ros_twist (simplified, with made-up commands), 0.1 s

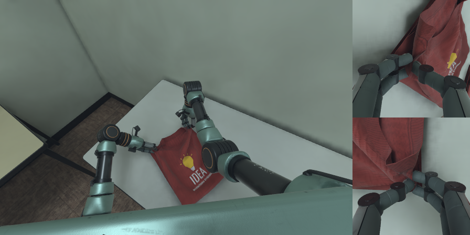R 528 -114 46, -25 5 -97, 84 51 -19, 0, tips 0 -4 141, 12 8 145, -12 7 145. L 413 75 45, -3 -69 -72, -24 -69 68, 0, tips 0 6 142, 12 -6 144, -12 -7 145. Base. Head -6 54. Camera 126 -7 710, 58 -6 -81, -10 -100 0

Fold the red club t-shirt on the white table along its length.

right_twist: {linear: {x: 0.021, y: 0.002, z: -0.020}, angular: {x: 0.00, y: 0.00, z: 0.00}}
right_gripper: {position: 0.000}
right_thumb: {thumb_x: 0.000, thumb_y: 0.000, thumb_z: 0.000}
right_index: {index_x: 0.000, index_y: 0.000, index_z: 0.000}
right_middle: {middle_x: 0.000, middle_y: 0.000, middle_z: 0.000}
left_twist: {linear: {x: -0.001, y: 0.002, z: -0.019}, angular: {x: 0.00, y: 0.00, z: 0.00}}
left_gripper: {position: 0.000}
left_thumb: {thumb_x: 0.000, thumb_y: 0.000, thumb_z: 0.000}
left_index: {index_x: 0.000, index_y: 0.000, index_z: 0.000}
left_middle: {middle_x: 0.000, middle_y: 0.000, middle_z: 0.000}
cmd_vel: {linear: {x: 0.000, y: 0.000}, angular: {z: 0.00}}
head: {pan: 0.00, tilt: 0.00}
